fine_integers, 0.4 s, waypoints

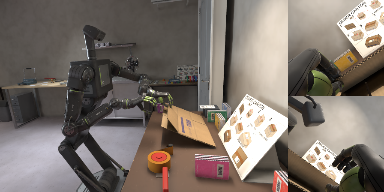R 451 -169 215, 79 3 -62, 62 8 78, 40, tips 15 19 125, 21 74 125, 4 74 126, -12 74 122, -28 77 109. L 548 10 173, 52 -2 -85, -85 3 -52, 0, tips 16 -34 122, 21 -47 124, 4 -46 125, -12 -46 121, -28 -49 109. Base. Camera 593 -1136 528, -19 95 -23, 98 18 -7
45073,-16889,21491,16009,17533,8067,3975,1515,1941,12466,2102,7403,12521,403,7429,12551,-1247,7422,12178,-2758,7667,10917,54848,974,17333,-18800,19531,-5501,0,1610,-3423,12246,2065,-4652,12415,431,-4648,12451,-1235,-4619,12115,-2764,-4886,10923,0,0,0

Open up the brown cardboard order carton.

46121,-15763,22521,16052,16617,7808,3961,1497,1918,12470,2098,7437,12518,404,7435,12548,-1246,7427,12175,-2748,7625,10914,57431,916,21213,-19196,19881,-5039,0,2090,-7127,10260,1869,-2490,11131,531,-3352,11657,-1158,-4294,11961,-2778,-4892,10921,10,-8,0
